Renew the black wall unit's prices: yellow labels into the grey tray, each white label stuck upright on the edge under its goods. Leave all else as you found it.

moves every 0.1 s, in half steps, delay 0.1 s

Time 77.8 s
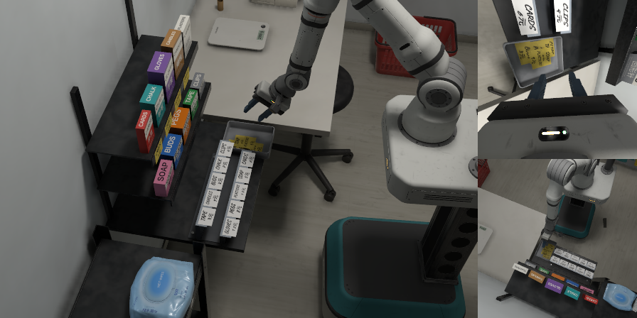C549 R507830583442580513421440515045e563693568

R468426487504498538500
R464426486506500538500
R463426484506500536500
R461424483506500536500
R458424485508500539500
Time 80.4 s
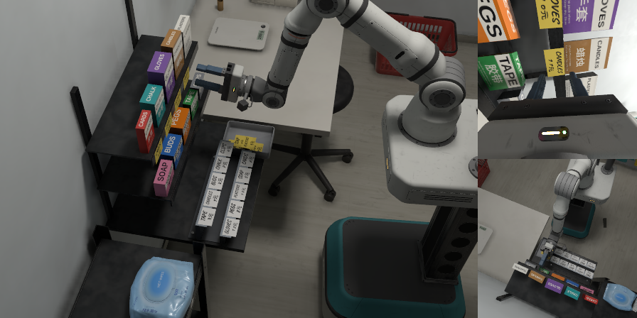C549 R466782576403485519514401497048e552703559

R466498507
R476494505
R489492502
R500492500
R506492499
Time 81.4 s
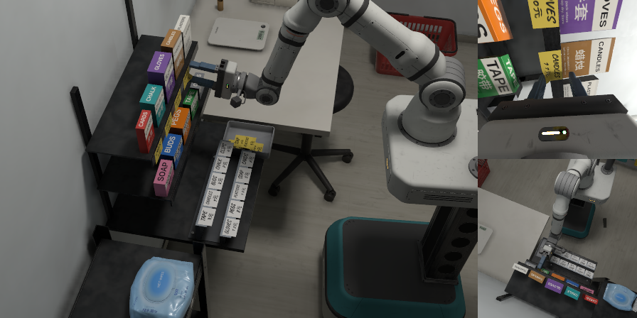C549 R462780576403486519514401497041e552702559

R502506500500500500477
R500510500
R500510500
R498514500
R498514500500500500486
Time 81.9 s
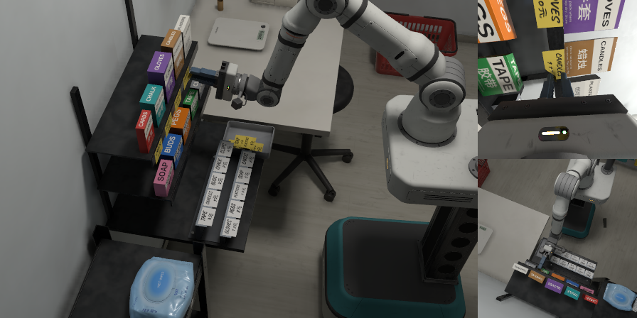C549 R463782576403486519514401497014e551703559

R500512500
R500506502
hold
hold
R500500500500504500500
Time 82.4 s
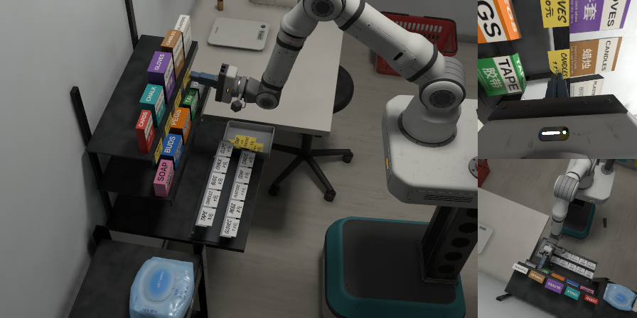C549 R462784576403486519514401497000e550705560

R500500500500510500500
R500500500500518500500
R500500500500524500500
R500500500500522500500
R500500500500516500500
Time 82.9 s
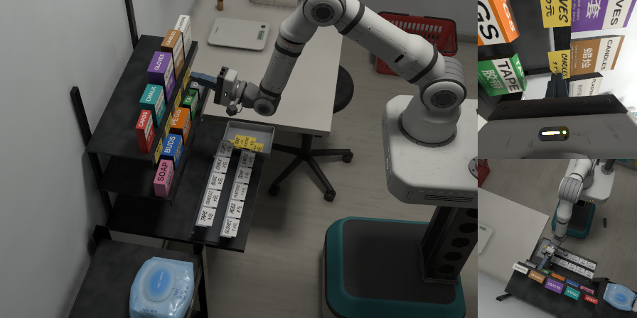C549 R463784576406485532514401495000e549705555

R502500498500508500500
R504500499
R509500496
R511500494
hold
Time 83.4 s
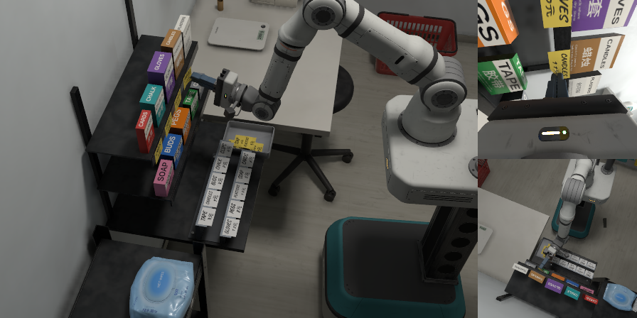C549 R464784575408485537514401495000e549705551

hold
R500500498
hold
hold
hold
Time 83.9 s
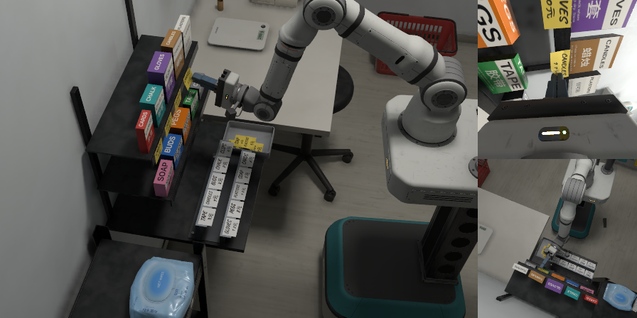C549 R464784575408485537514401495000e549705551

R505500497
R510500494
R514498491500498500500
R516498491
R522500493496498491500
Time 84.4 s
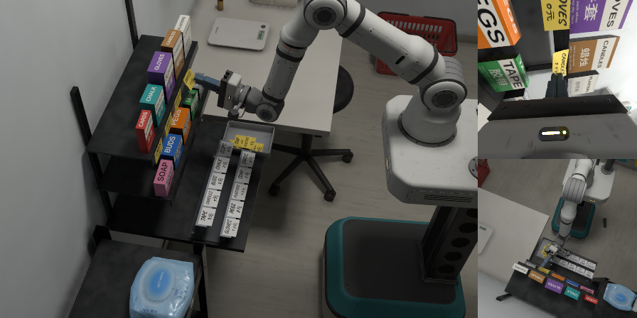C549 R467784574408485536514401495000e549705551

R528502496494498482500
R535506498492498474500
R543516501488498469500
R546526504487496464500
R549534509487496464500
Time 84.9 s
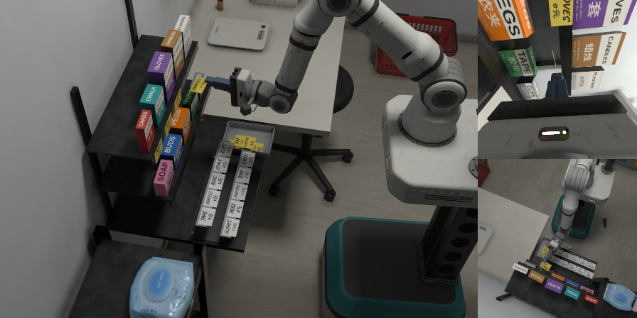C549 R475786573406507535493400502000e556695550

R548542513487496464500
R548550513487496464500
R548554515488494462500
R549558517488494462500
R549564519490494463500
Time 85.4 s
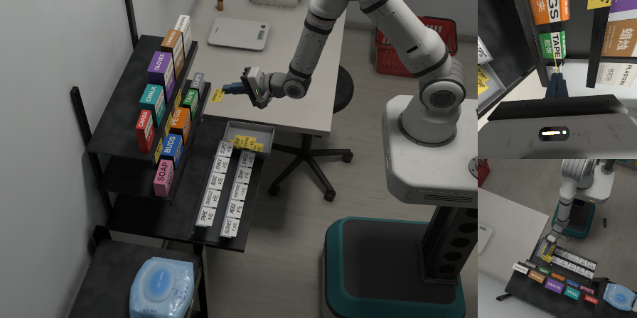C549 R488799576413540528461409512000e565687555

R549568521489494465500
R545568520490492463500
R543566520490494463500
R537564518492494463500
R533564516492496463500
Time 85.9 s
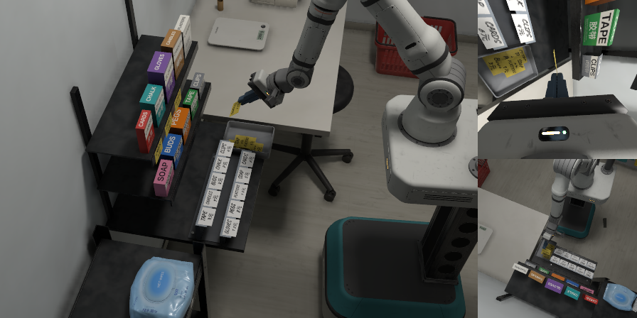C549 R500816581430569518433427517000e567687563

R528560514494498462500
R522558513496500462500
R518556512498500463500
R514556509498500463500
R511554506494500464500
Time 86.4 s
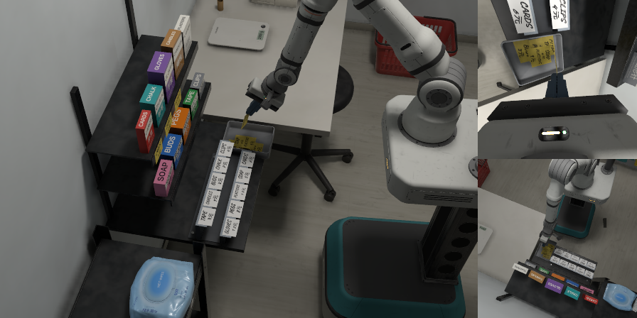C549 R506832585456589514413454518000e563692567

R507552506490498463500
R502548509489498465500
R501544506489500467500
R499534504492500474500
R498524502492500482500
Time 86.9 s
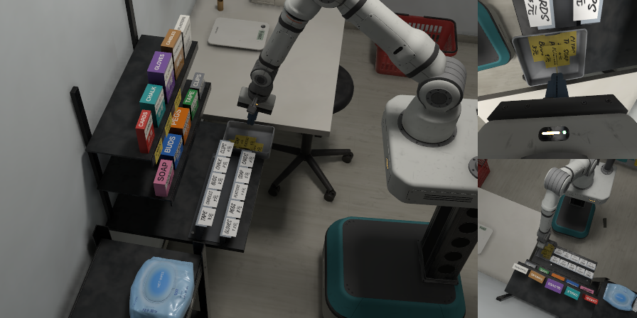C549 R507845586486599505403485520000e555703570

R498512500496500491500
R500506500499500496500
R500502500
hold
hold
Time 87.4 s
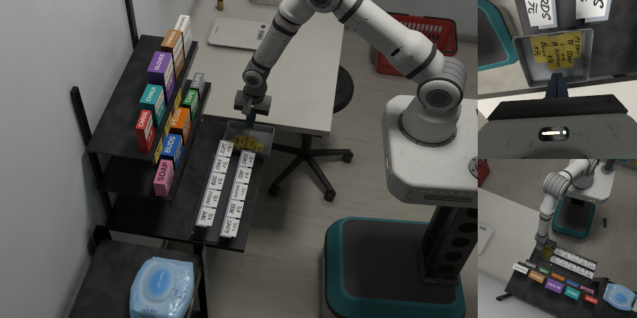C549 R506848586493600502402492520000e552707571

hold
R500522500
R502544498498498500500
R517544496498498498500
R532526493500500498500
R541518493501500496500
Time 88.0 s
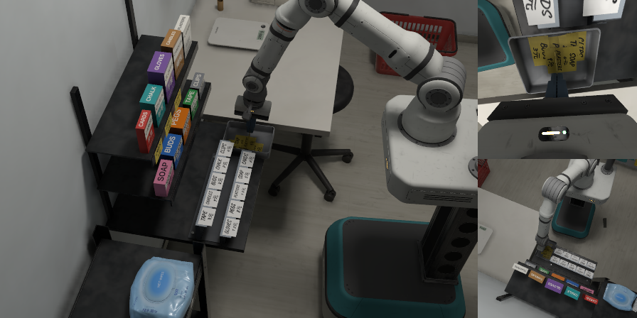C549 R507854586493600502402493519000e549712572

R536520494499500494500
R526524495497500487500
R515524497496500481500
R506524499496500481500
R502522500497500487522
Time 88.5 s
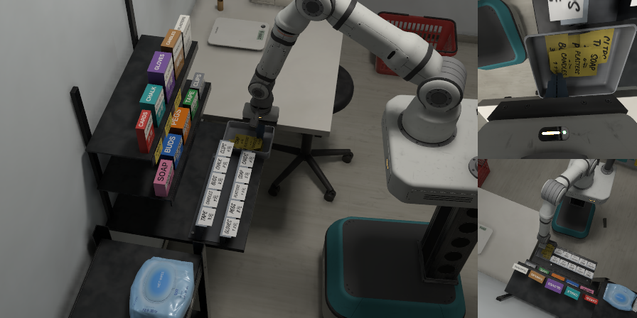C549 R515860585502600500402502519000e547716573

R504514499
R507508497
R511508498
R511502498
R509500498
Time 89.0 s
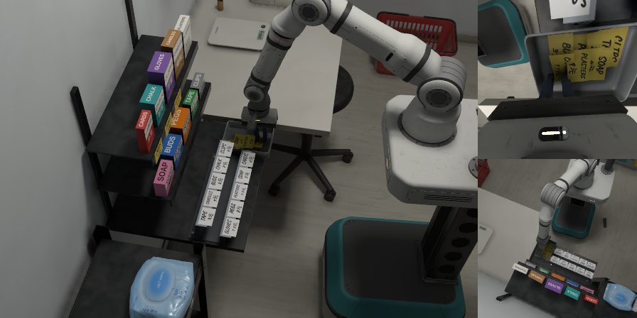C549 R517863584508600499402508519020e546719574

hold
hold
hold
R500490500502500511500
R500476500505500522500
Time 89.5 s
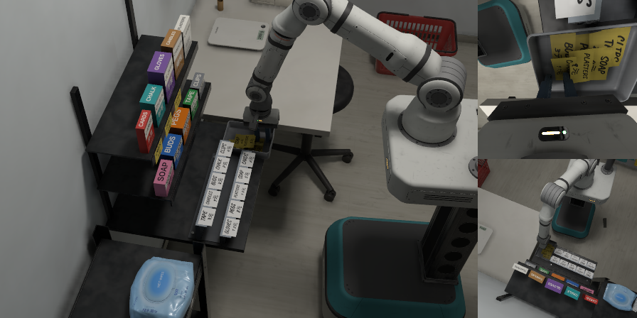C549 R518863584508600499402508519022e546719574

R502458500510500531500
R500448498511500535508
R499444496511500535500
R501444496512500531511
R497442493510500531500
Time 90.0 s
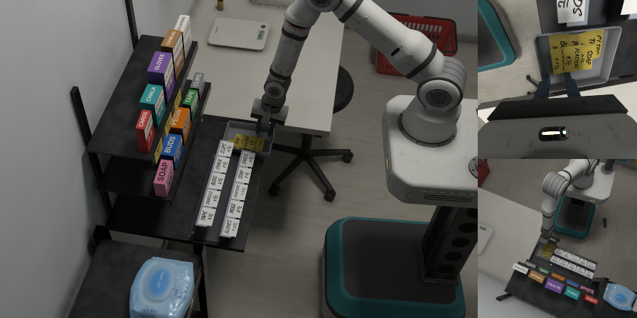C549 R518852584482598507404481519030e553706572

R490438488507500534505
R484436480504498538500
R480434477504498538504
R475432474504498538500
R470430471504498538500
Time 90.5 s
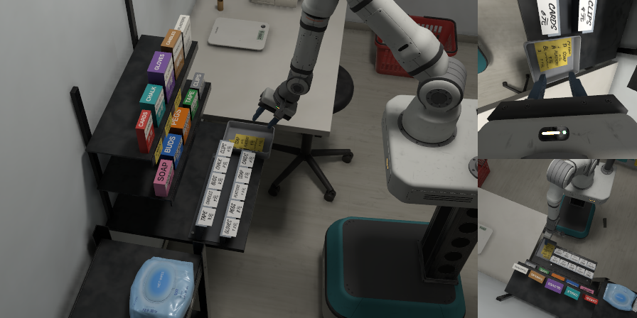C549 R515836580452587512414451516045e561694568

R464428468504498536500
R459428464506498536503
R455426461506498538500
R452426459506500538500
R448426458506500538500
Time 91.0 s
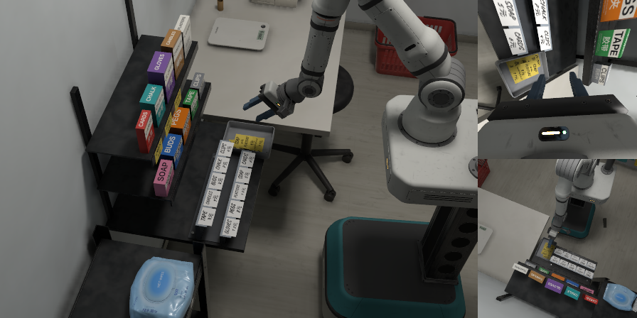C549 R506817571426566515435425512048e565688559

R444426455506500538500
R442426455506498538500
R442426455508500537500
R444428457508500537500
R444432457506500538500
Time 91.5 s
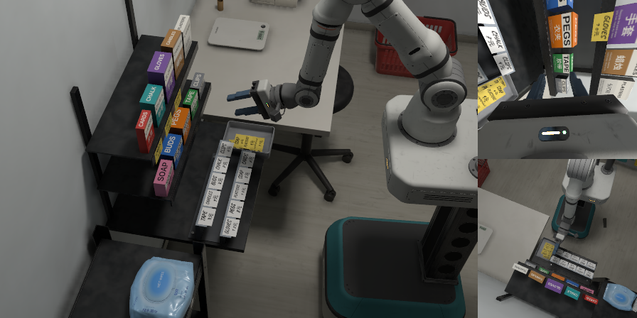C549 R491798560409536518464407507048e565686548

R441436462506500538500
R440442466508500537500
R437460478508498537500
R435482490506498536500
R440498503504500529500
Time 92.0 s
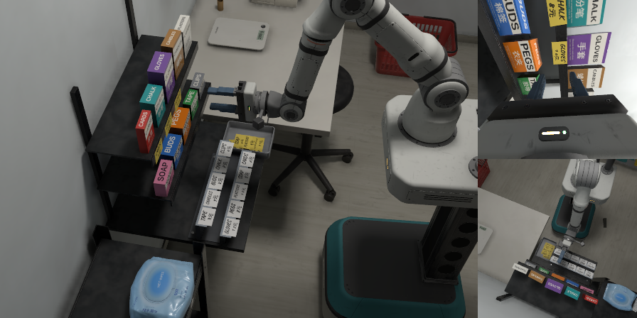C549 R476782551402503519497400500048e559691541

R452502506504500519500
R468500505504500511500
R480500506501500506500
R489502504499500504500
R496500501
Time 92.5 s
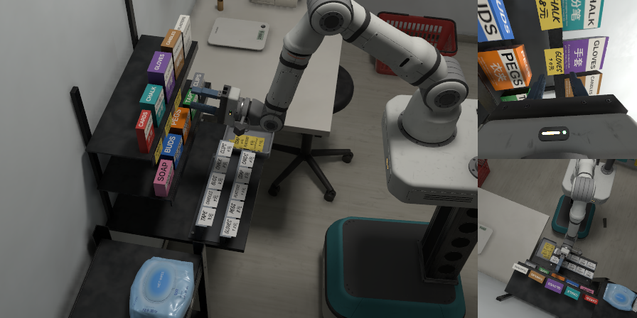C549 R464782552403486519513401497048e550702542

hold
hold
hold
R485500503
R470498506
R463498508
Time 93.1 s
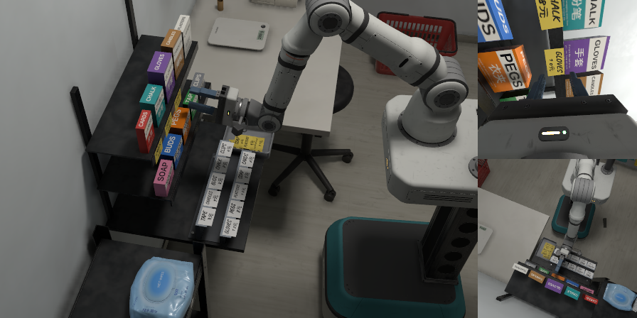C549 R463782552403486519514401498048e550703542

R468498507
R479496503
R489492502
R498490500
R504492499
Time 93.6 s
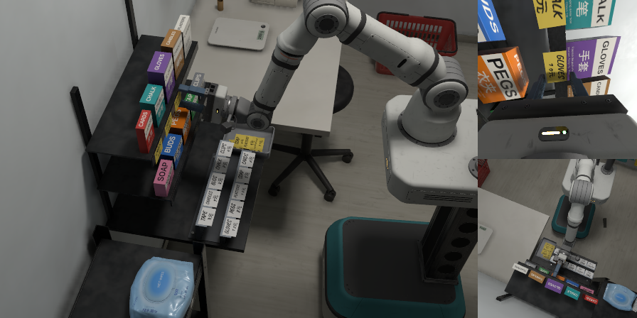C549 R455781553403486519514401498048e549705543

R511494498
R513492497502500500489
R513492497
R513496499500500500478
R506502499
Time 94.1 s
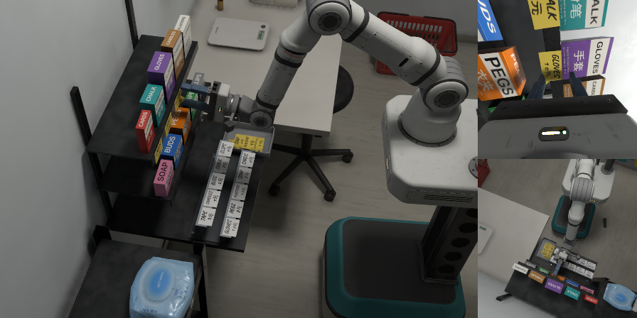C549 R458780553403486519514401497042e550703543

R502506498500500500481
R500510500
R498512500
R498514502
R498514500500500500486
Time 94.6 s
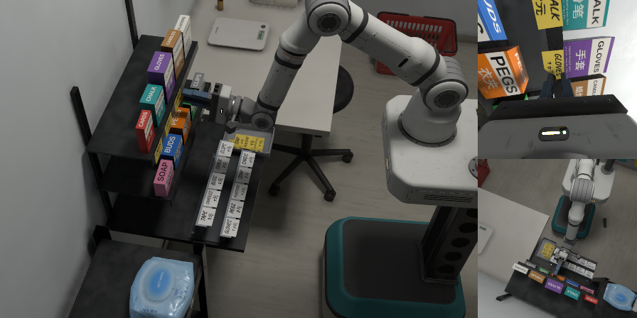C549 R458781553403486519514401497014e549704542

R500510500
R500506500
hold
hold
R500498500502504500500
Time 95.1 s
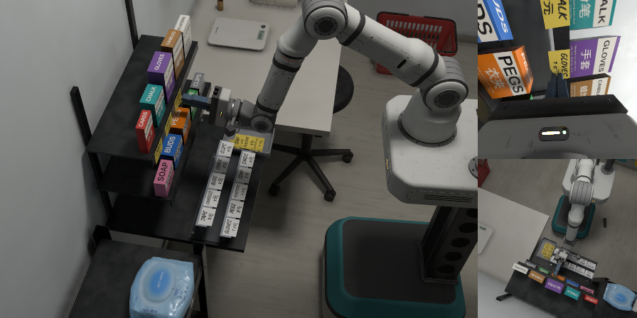C549 R458784553403486519514401498000e548706542

R500500500502510500500
R500500500502518500500
R500498500500524500500
R500498500500522500500
R500498500502516500500
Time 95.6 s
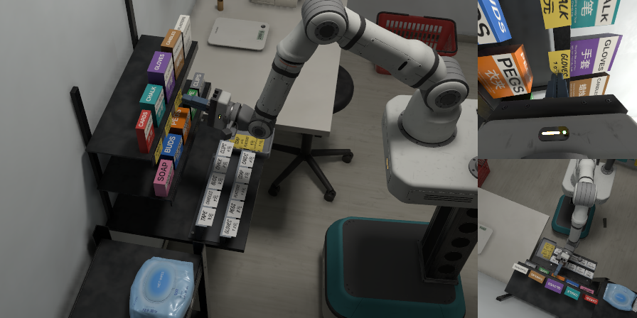C549 R459784552406486530514401497000e548706538

R502498500502508500500
R504498499
R509498496
R511498494
hold
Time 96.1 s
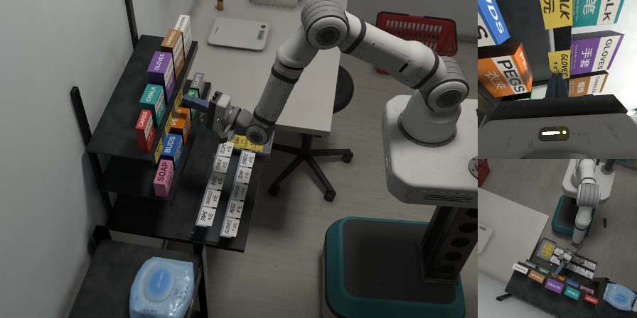C549 R459784552408486537514401495000e548706534

hold
hold
R505500495
R510500492
R514500491500498500500
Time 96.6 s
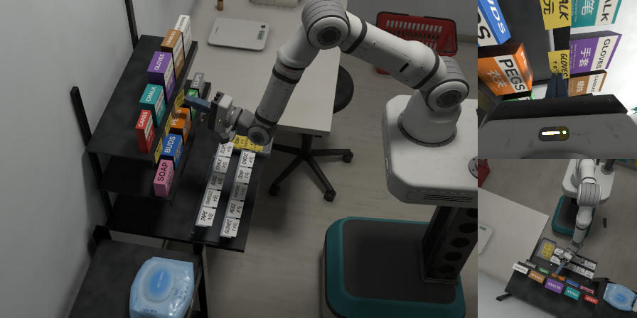C549 R461784552408486537514401495000e548706534

R516500491500496498500
R522500495498496491500
R527502500494498482500
R535508508490500473500
R539516517489498467500
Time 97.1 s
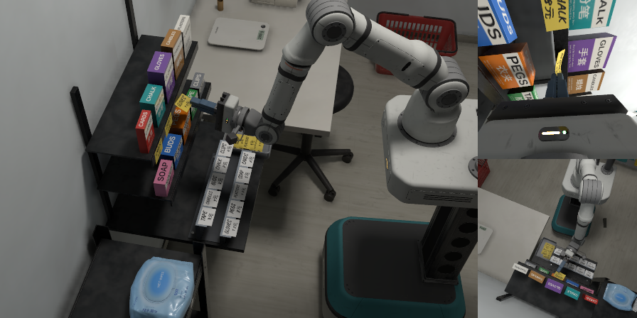C549 R465784550407492535508400497000e551702533

R541526526490496463500
R542536534490496463500
R540544542490496463500
R538550549490494463500
R539556556490494461500
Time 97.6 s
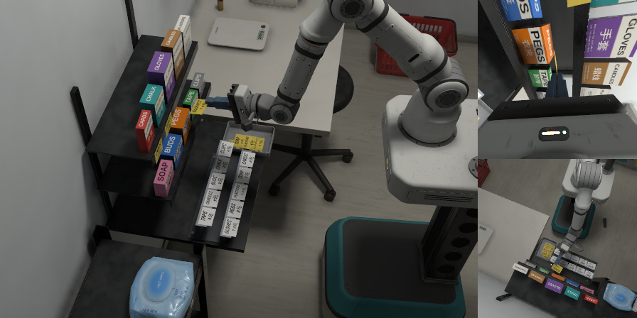C549 R476792557408525532476403506000e561690540

R538560560492492461500
R538564562492492463500
R537568565492492463500
R533570565492492461500
R531570562494492462500
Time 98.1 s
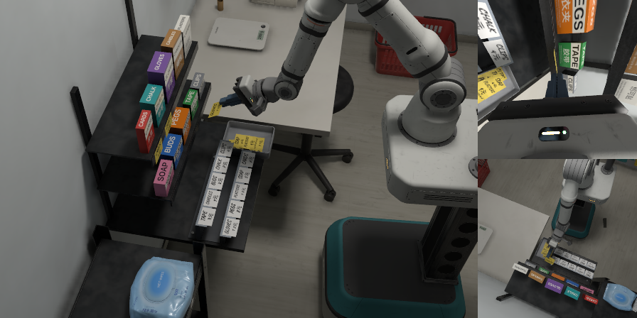C549 R486808572420556523445417511000e564688554

R528568557494494462500
R525568553494496462500
R518566547496500462500
R516566540498504463500
R512562531498504465500
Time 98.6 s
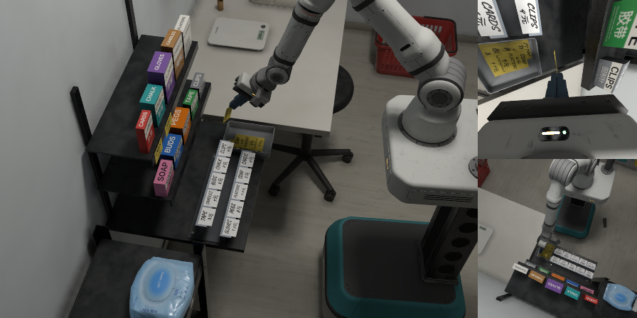C549 R492826587443581516420441511000e561694567

R508558528495502466500
R502548519492500472500
R499536512493502478500
R502528509496502483500
R502526509495502485500
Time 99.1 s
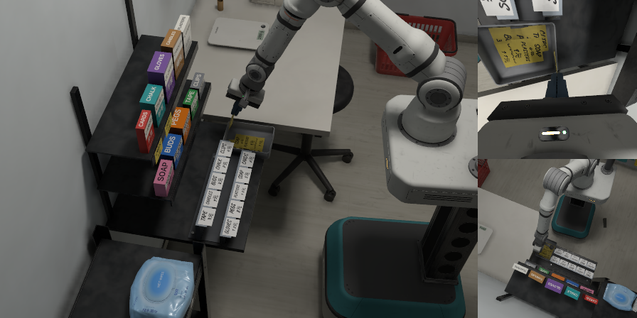C549 R493840593468594512407466515000e554704572

R499524506495502487500
R497526505493502486500
R497522503492502488500
R498514502495502493500
R498506500
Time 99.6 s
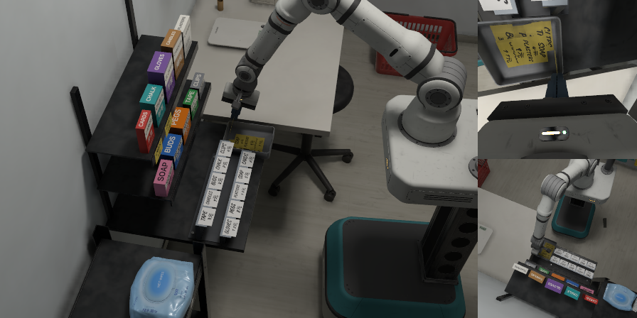C549 R493847595480598507404479519000e550711574

R500502498498500500500
hold
hold
hold
R500522498500500498500
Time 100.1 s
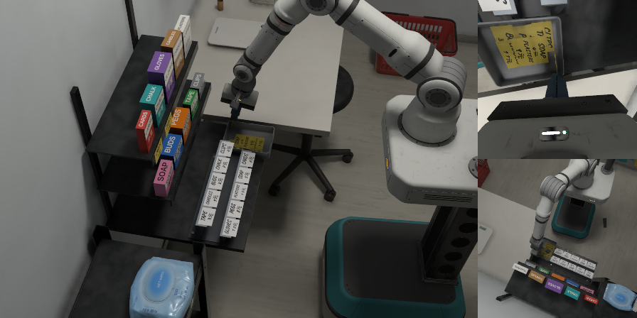C549 R493848595481598505404481519000e550712575

R503542497501498496500
R518542494498498491500
R534528493494500489500
R543520493493500484500
R536520494494500480500
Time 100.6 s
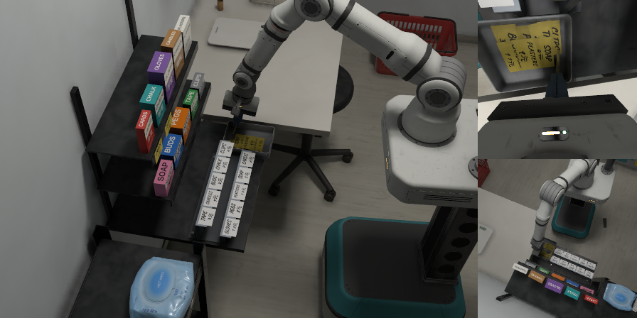C549 R496855593487599504403486519000e548717575

R524522495495500476500
R515524497497500475500
R508524500498500481500
R502522500498500489522
R504514499
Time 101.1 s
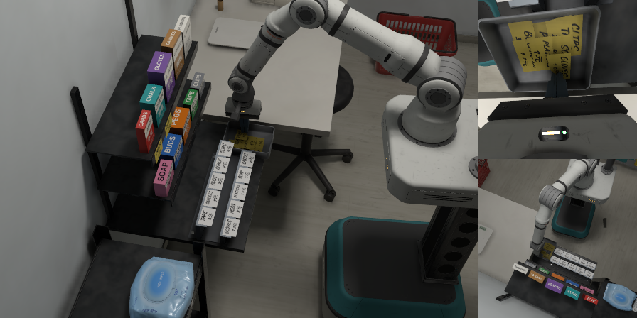C549 R502861592506600500402506519000e545724576

R506510499498500498500
R513510499
R515508497
R509502498
hold
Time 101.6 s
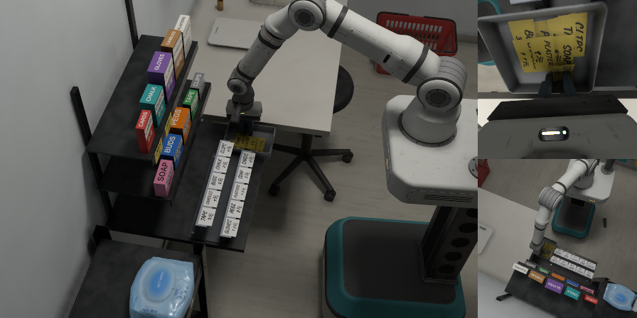C549 R504863592508600499402508519022e544725577

hold
R502490498502500511500
R502476498505500524500
R500458500510500531500
R500448500513500534508
